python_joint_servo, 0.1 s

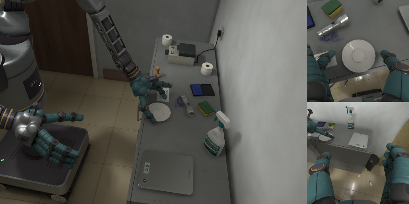R joints 53 28 3 145 125 57 -114, 572 -381 256, 89 19 -42, 26 -96 11, 202, tips 0 -119 232, 37 116 235, 0 116 235, -37 116 235. L joints -26 68 -32 100 161 21 -65, 875 62 60, 62 -11 -77, -17 -98 0, 175, tips 0 103 232, 37 -164 207, 0 -101 234, -37 -164 207. Torso joints 235. Camera 950 -973 1157, -7 69 -72, 98 17 7
right.servo_j([0.926, 0.485, 0.055, 2.534, 2.176, 1.002, -1.982])
right.gripper.move(0.202)
right.move_thumb(0.000, -0.119, 0.232)
right.move_index(0.037, 0.116, 0.235)
right.move_middle(0.000, 0.116, 0.235)
right.move_ring(-0.037, 0.116, 0.235)
left.servo_j([-0.460, 1.191, -0.558, 1.737, 2.815, 0.358, -1.131])
left.gripper.move(0.175)
left.move_thumb(0.000, 0.103, 0.232)
left.move_index(0.037, -0.164, 0.207)
left.move_middle(0.000, -0.101, 0.234)
left.move_ring(-0.037, -0.164, 0.207)
torso.move(0.235)

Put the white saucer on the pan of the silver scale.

left.servo_j([-0.459, 1.190, -0.558, 1.736, 2.813, 0.356, -1.131])
left.gripper.move(0.174)
left.move_thumb(0.000, 0.102, 0.232)
left.move_middle(0.000, -0.099, 0.234)
